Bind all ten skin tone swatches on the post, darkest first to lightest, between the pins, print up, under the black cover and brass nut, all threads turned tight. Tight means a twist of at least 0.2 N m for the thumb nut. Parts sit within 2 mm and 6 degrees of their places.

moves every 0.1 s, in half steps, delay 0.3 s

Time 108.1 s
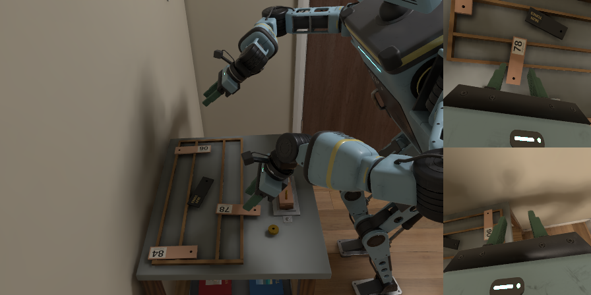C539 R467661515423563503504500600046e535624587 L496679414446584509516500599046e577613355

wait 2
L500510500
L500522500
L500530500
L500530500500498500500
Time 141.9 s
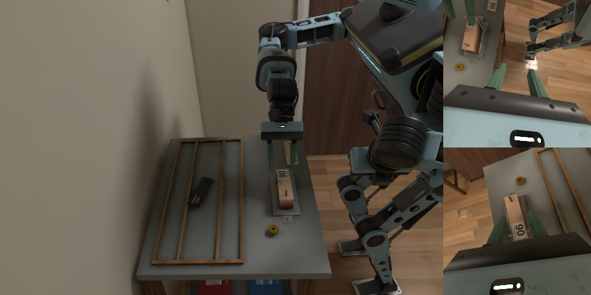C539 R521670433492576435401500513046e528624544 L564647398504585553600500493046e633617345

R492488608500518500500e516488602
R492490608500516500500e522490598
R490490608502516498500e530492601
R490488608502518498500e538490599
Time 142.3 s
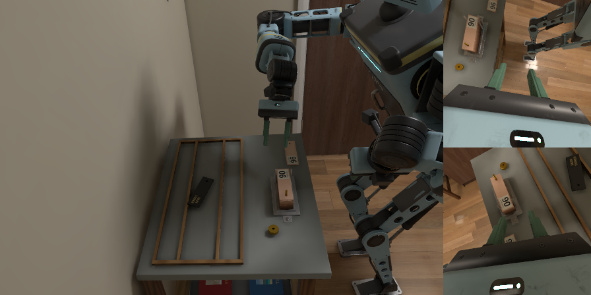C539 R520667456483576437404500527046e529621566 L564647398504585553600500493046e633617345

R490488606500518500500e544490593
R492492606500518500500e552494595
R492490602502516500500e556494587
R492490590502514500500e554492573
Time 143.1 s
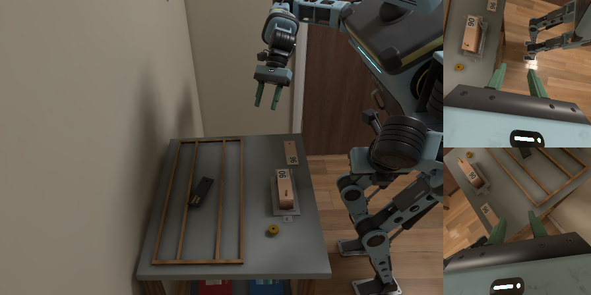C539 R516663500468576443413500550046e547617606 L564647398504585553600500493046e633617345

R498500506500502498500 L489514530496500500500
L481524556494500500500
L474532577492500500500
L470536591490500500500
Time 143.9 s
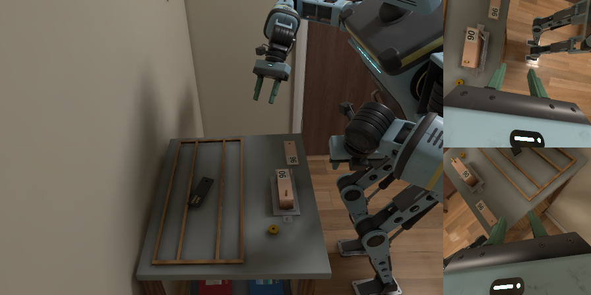C539 R516662507466576445415501553046e553617613 L557655417504589546600499493046e617617343

L466540597488498500500
L468538597488500502500
L468538597488500502500
L468540595490498502500
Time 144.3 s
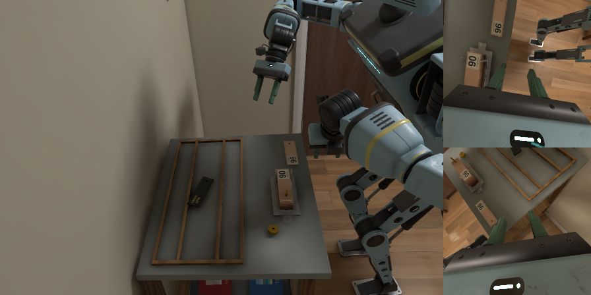C539 R516662507466576445415501553046e553617613 L551664438504592538600499493046e589618348

L466540595490498502500
L466540595488500500500e406508604
L468538593488500500500
R500500502 L472532581490500502500
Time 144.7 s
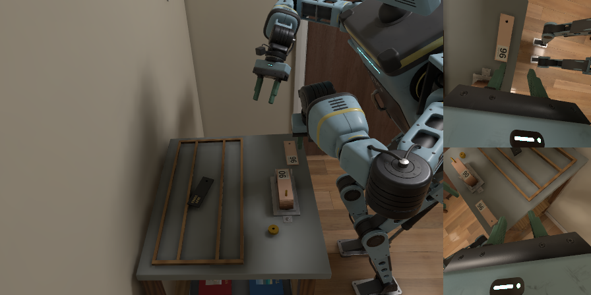C539 R516662507466576445415501553046e553617613 L544672459503595531600499494046e562621365

L477528565494500502500
L483520546496500502500
L489514532496498500500
L492508518
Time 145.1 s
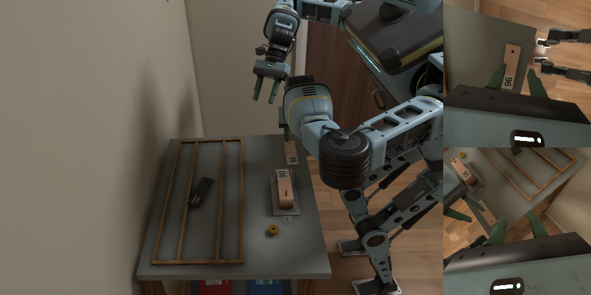C539 R515662507466576445415501553046e553617613 L538679478502597523600499494046e545624387

hold
hold
hold
hold
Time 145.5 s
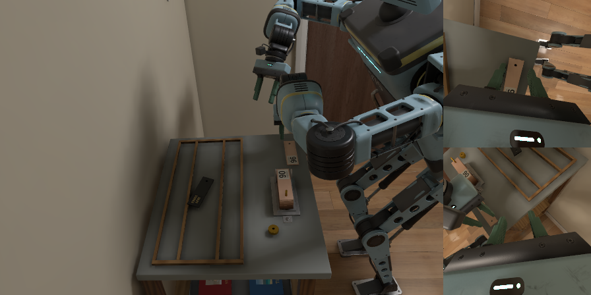C539 R516662507466576445415501553046e553617613 L536682484502598521600499494046e541625396

L500510500
L498520500
L498528498
L498530498
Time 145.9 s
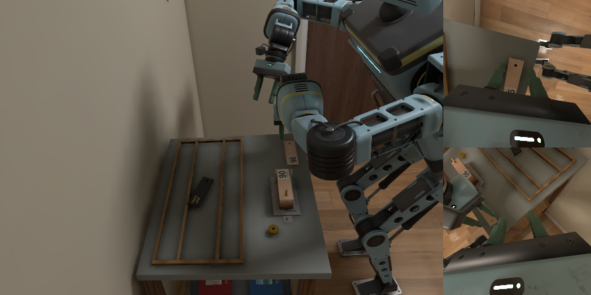C539 R516662507466576445415501553046e553617613 L536682484502598521600499494046e541625396

L500526498
L498518500
L498510500
hold
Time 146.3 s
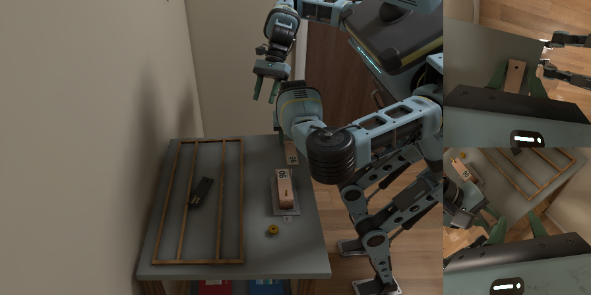C539 R516662507466576445415501553046e553617613 L535688484502598521600499494046e541629396

hold
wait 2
L500502500500500500460
L500502500500500500460
L502502500500500500460
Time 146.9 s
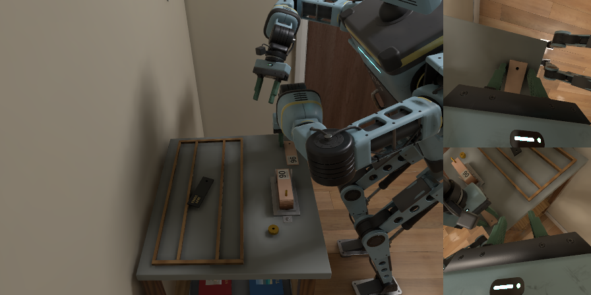C539 R516662507466576445415501553046e553617613 L535690484502598521600499494046e541630396

L502502500500500500490
L500496498500496500490
L500484494500492500490e500484496
L498474488498486500500
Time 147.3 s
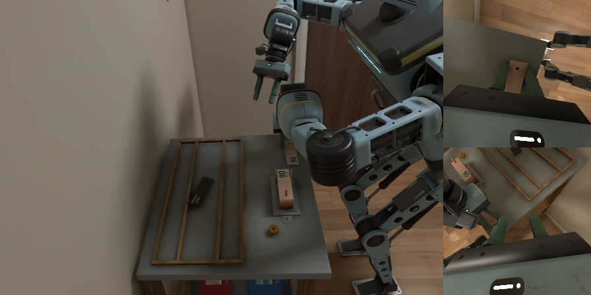C539 R516662507466576445415501553046e553617613 L535690484501598521600500494036e541630396

L496472482498476500500
L493478476498466498500
L491482472498462500500
L493484470498462500500
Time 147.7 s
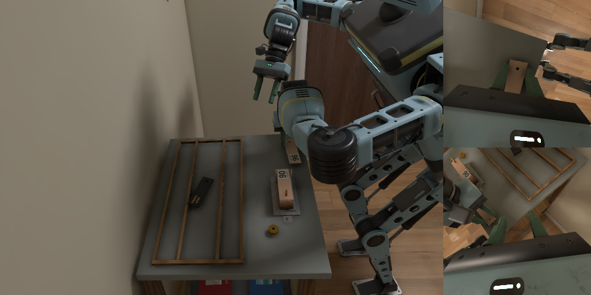C539 R516662507466576445415501553046e553617613 L535686482500598521600500503036e542627395

L493484472498464500500
L493484472498464498500
L493484472498462498500
L493484470500462500500
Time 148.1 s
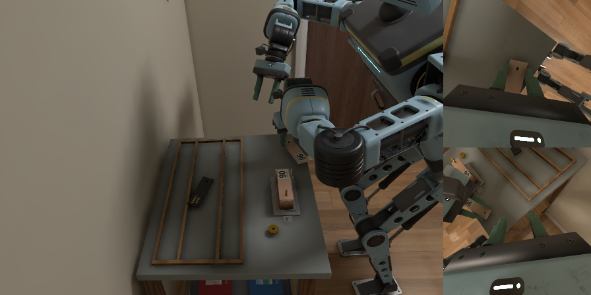C539 R516662507466576444415501553046e553617613 L533683477495598519596500527036e544625390

L493486470498462500500e510484482
L493486470498462500500
L495484472498464498500
L493484472498464498500
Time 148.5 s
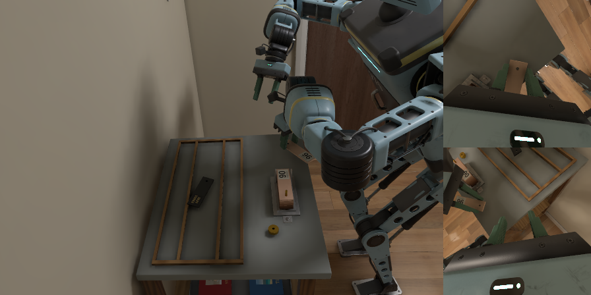C539 R516662507466576444415501553046e553617613 L532679470490598516583499556036e546623385

L493486470498462500500
L493488470500462500500
L495488470500462498500
L495488472498462498500
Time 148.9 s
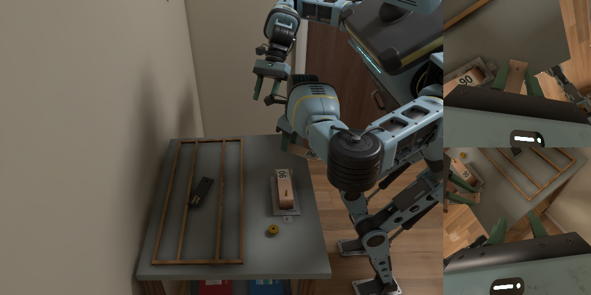C539 R516662507466576445415501553046e553617613 L531675463487598512564499576036e548621381

L495488472498464498500
L495490472500464498500e512488486
L493490470500462498500
L493490470498462500500
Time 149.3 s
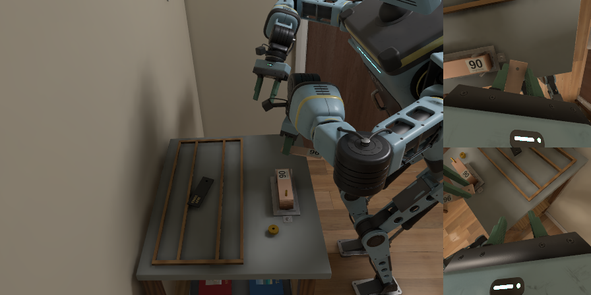C539 R516662507466576445415501553046e553617613 L529673457485599507540500592036e550619378

L495492470498462498500
L495492470500462498500
L495492470500462498500
L495494472500464500500
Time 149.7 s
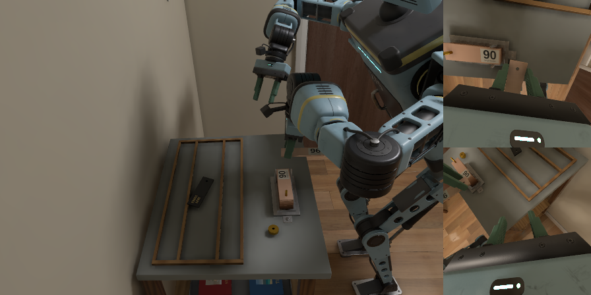C539 R516662507466576445415501553046e553617613 L528671451485599503513500599036e553617375

L495494472500464500500
L495496472500464498500
L495496470500462498500e512492488
L495496470500462498500e512492488
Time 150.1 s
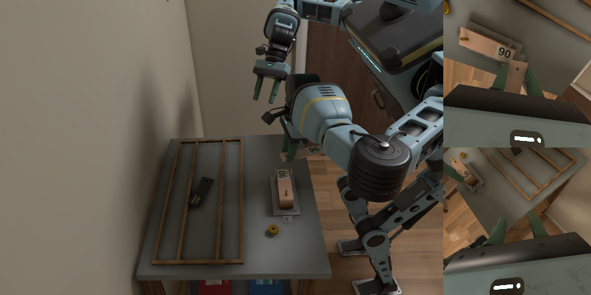C539 R516662507466576445415501553046e553617613 L527669444485599499485499599036e555617372

L495496472500462498500e512494488
L495498472500462498500
L497498472500462498500
L497500472500464500500
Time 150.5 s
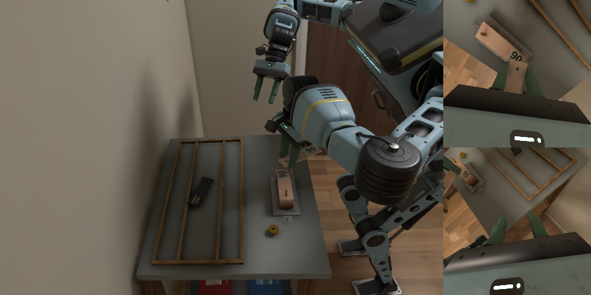C539 R516662507466576445415501553046e553617613 L526668438488599495458499591036e558616369

L495500470500464500500
L495500470500462498500
L495500472502462498500
L495500472502462500500
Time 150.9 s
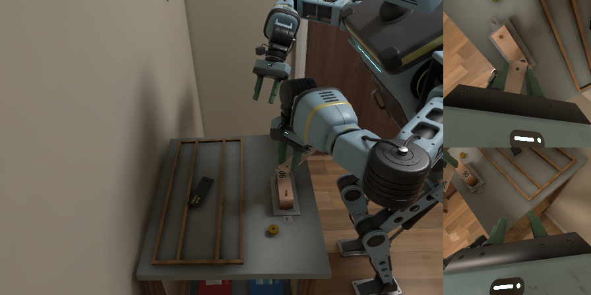C539 R516662507466576445415501553046e553616613 L525668432490599492434499575036e561616366

L497500472500464500500
L497500472500464500500
L495500472502462500500
L495500474502462498500e514496488
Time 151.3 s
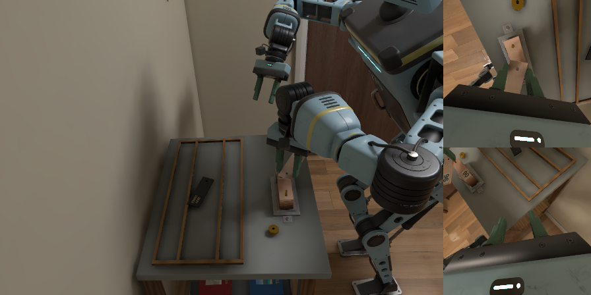C539 R516662507466576445415501553046e553616613 L524668426493599491415499553036e564617363

L495500474502464498500e514496488
L495500476500466500500e514498488
L498502478500470500500
L498504484500480500500
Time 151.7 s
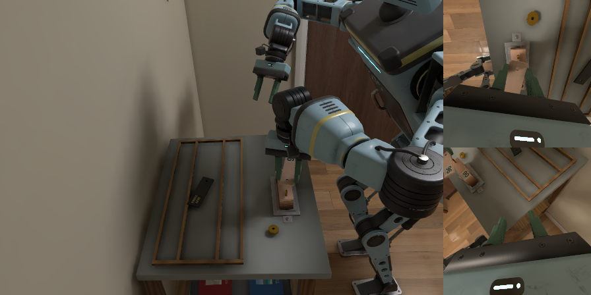C539 R516662507466576445415501553046e553617613 L524668420497600491404500528036e567617361

L500504494
hold
hold
hold
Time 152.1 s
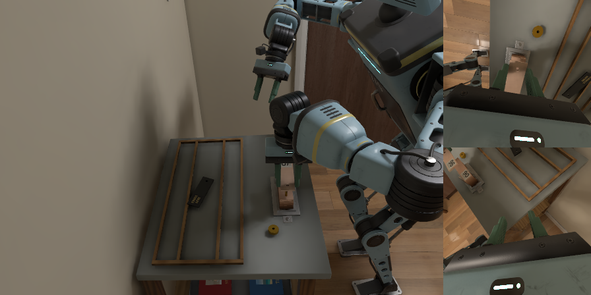C539 R516662507466576445415501553046e553617613 L523669416498600491400499510036e569617359

L500506498500496500500
L498512496500494500500
L498512496
L500508498
hold
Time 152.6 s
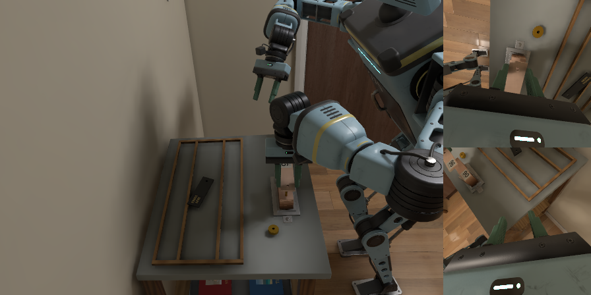C539 R516662507466576445415501553046e553617613 L523669416498600491400499509036e569617359

hold
hold
hold
hold
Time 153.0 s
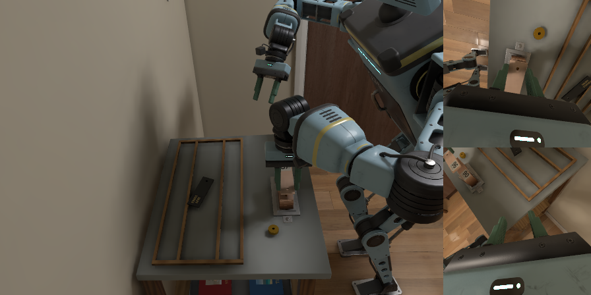C539 R516662507466576445415501553046e553617613 L523671415499600491400499507036e569618359

hold
L498502504498500502500
L496506504496500504500
L498510504
L500510502
L500512500
L500512498
L500514496
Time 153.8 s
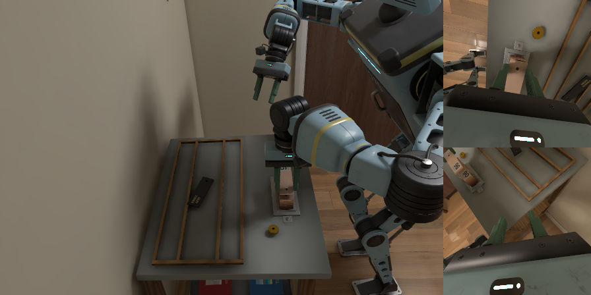C539 R516662507466576445415501553046e553617613 L522672416497599489400498507036e569618360

L500512496
L500512498494500500500
L500510498484500500500
L500508500478500500500
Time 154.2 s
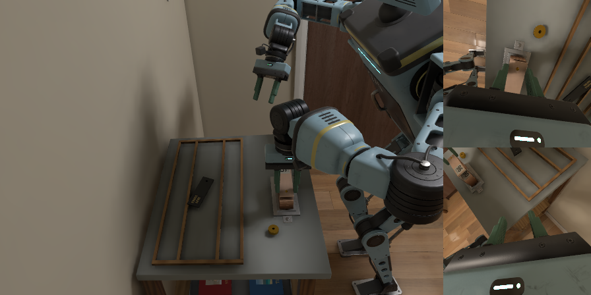C539 R516662507466576445415501553046e553617613 L522675416497599489400498507036e569619359

L500508500484500500500
L500508498
L500506498
hold
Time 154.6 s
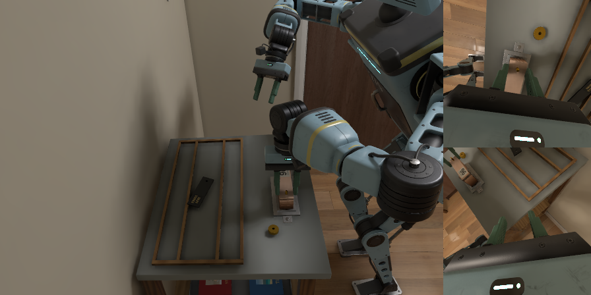C539 R516662507466576445415501553046e553617613 L522677416497598480400498507036e565620362

hold
L500500500
hold
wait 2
L500500500500500500511
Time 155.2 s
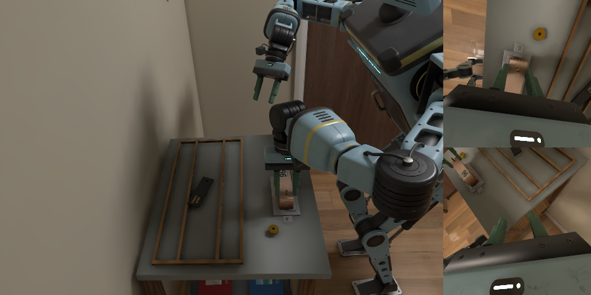C539 R516662507466576445415501553046e553617613 L522677416497597478400498507036e564620363

hold
hold
hold
L500498500
L498486500498502500500
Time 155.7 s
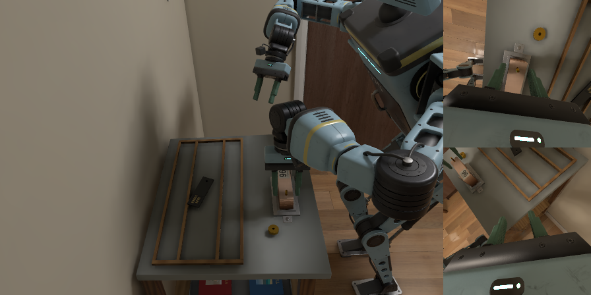C539 R516662507466576445415501553046e553617613 L522677416497597478400498507047e564620363

L492470502496502502500
L468456513488504504500
L441454525480508506500
L419470536472512507500e430462578
L409488540468514509500e430458590
